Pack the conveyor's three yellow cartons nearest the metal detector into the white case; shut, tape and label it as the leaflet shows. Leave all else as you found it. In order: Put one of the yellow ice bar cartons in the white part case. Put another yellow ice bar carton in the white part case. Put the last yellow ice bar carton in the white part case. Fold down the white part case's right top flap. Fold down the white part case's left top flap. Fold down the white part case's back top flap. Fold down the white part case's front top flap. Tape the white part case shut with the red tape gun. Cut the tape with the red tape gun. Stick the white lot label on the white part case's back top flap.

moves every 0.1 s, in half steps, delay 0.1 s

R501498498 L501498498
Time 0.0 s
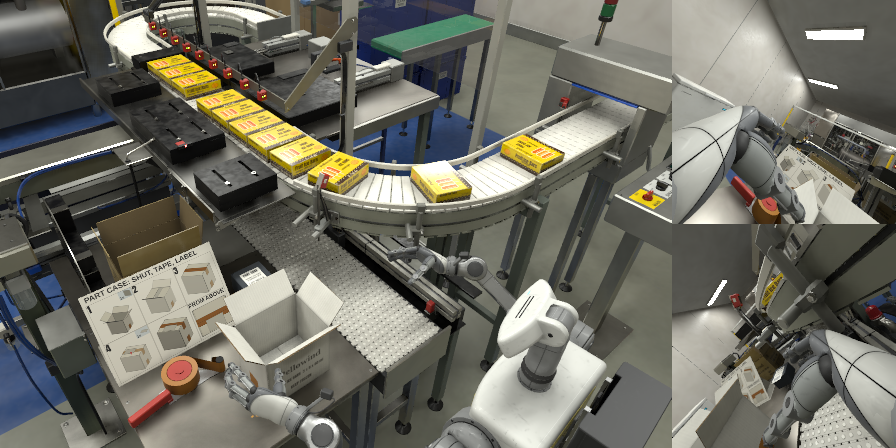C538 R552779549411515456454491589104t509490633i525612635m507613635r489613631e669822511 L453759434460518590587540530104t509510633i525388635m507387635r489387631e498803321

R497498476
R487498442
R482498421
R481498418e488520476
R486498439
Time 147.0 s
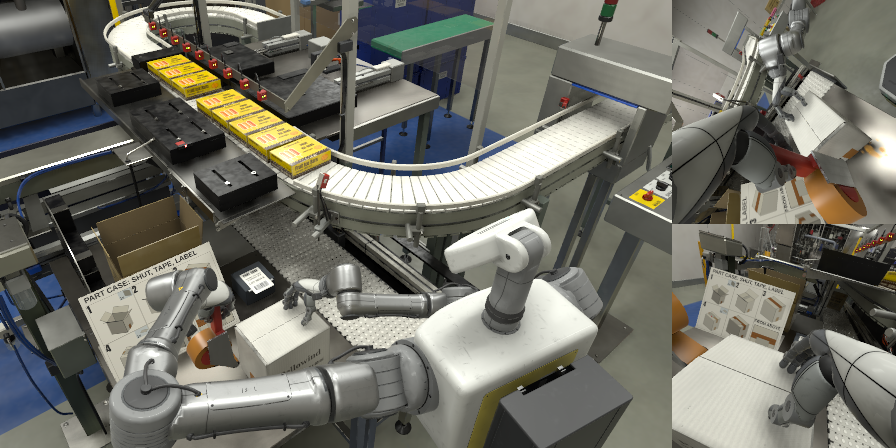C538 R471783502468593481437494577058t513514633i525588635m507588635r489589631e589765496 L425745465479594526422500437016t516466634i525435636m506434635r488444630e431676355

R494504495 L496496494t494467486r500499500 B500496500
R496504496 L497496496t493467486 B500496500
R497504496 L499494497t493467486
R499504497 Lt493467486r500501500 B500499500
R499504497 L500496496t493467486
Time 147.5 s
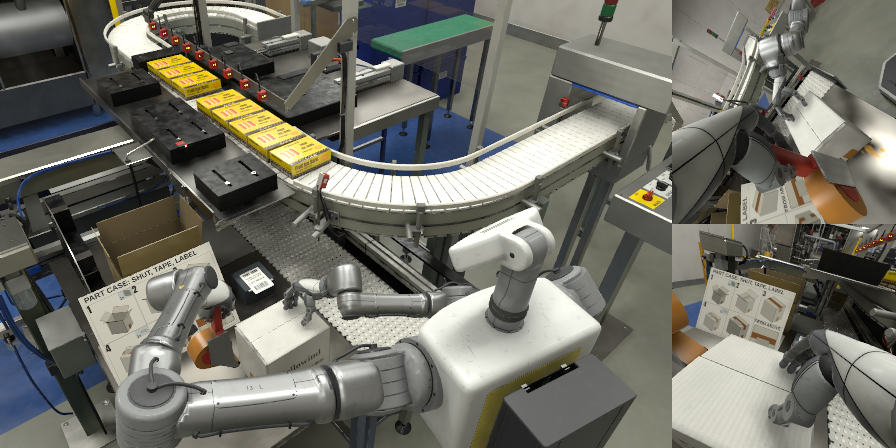C538 R471783502468593481437494577057t513514633i525588635m507588635r489589631e589764497 L425745465479594526422500437016t516466634i525435636m506434635r488443630e433676355

Lt493467486 B500499500
Lt493467486r500499500
Lt493467486
Lt493467486
Lt493467486r500501500
Lt493467486
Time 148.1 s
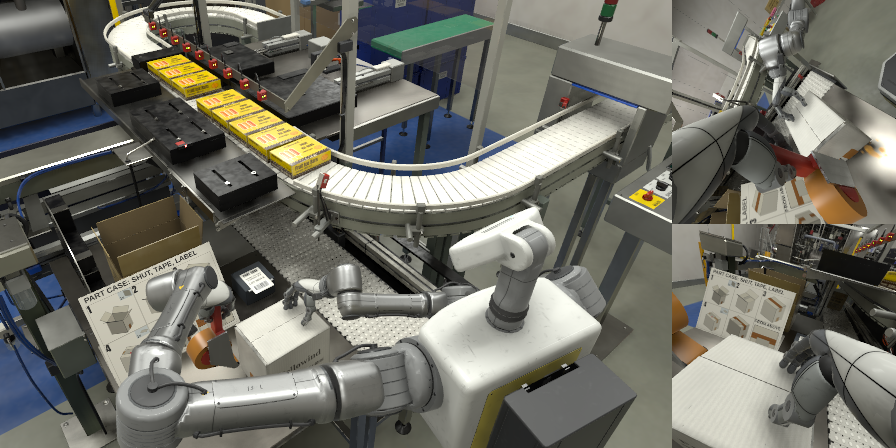C538 R471783502468593481437494577057t513514633i525588635m507588635r489589631e589764497 L425745465479594526422500437016t516466634i525435636m506434635r488443630e433676355

Lt493467486
Lt493467486r500499500
Lt493467486
Lt492467486
R503498499 L506496501500500500500t492467486r500501500
R503502499 L515494505499500493500t492467486
R503510499 L524494510496500487500t492467486
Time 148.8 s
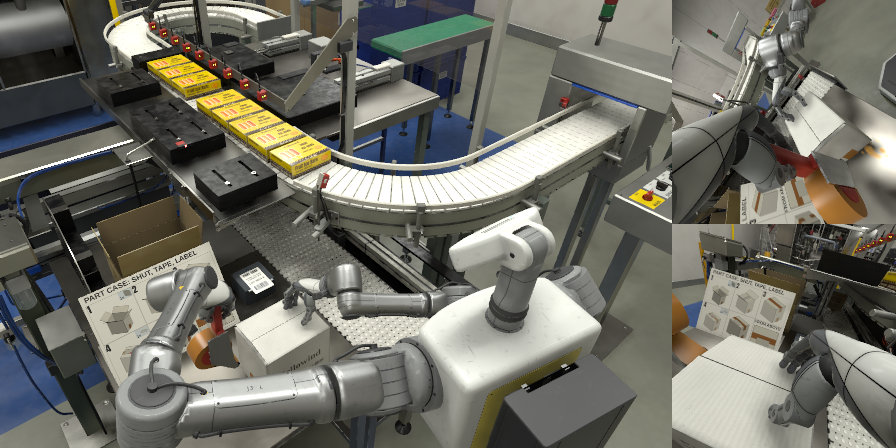C538 R471782502468593481437494577057t513514634i525588635m507588635r489590631e589764497 L426745465480595525423501437016t516466634i525435636m506434635r488444630e433676356

R503516499 L527494514497500483500t492467486r500499500
R502516501 L525494513500500482500t492467486
L521494511505500480500t492467486i498518493
L516496508512500481500t492468486r500501500
L514498507515500479500t492468486
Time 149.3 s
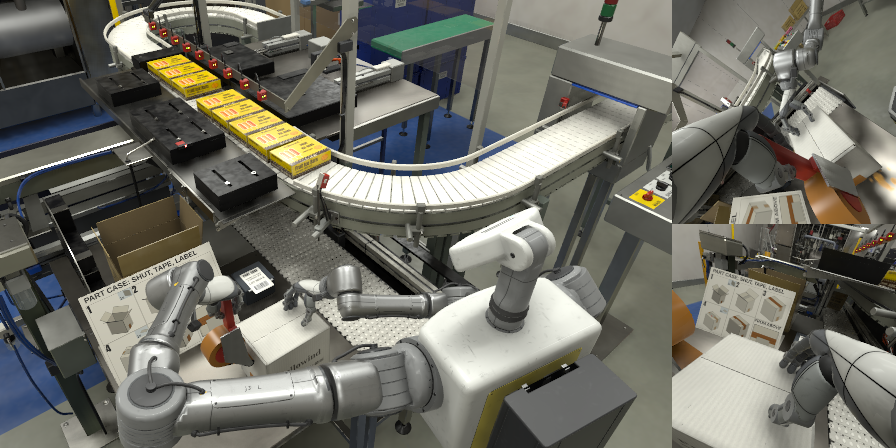C538 R471784502468593481437494577057t513515633i525588635m507588635r489589631e589765497 L432744468497596527424515437016t516466634i525434636m506433636r488443630e431680359

L513494509517500480500t491469486i497519492
L512486508514500482500t492468486
L511474505511500488500t492466486i497516494m500511495r500503499
L509466505t492464486i498514495m500509496
L507460504t493464485i498513495m500508496
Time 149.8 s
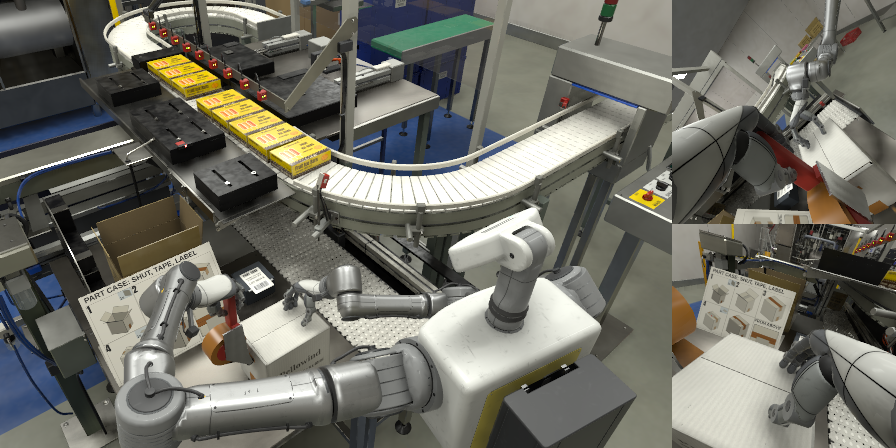C538 R471784502468593481437494577057t513514633i525588635m507588635r489589631e589765497 L434742470508593536427530439017t515470634i525437635m506436635r488441631e431681358

L507458504t493463486
L511462505503502495500t493463486
L522472514497502501500t493463486
L537480528494500508500t493463485
L553490541488500514500t493463486r501504498
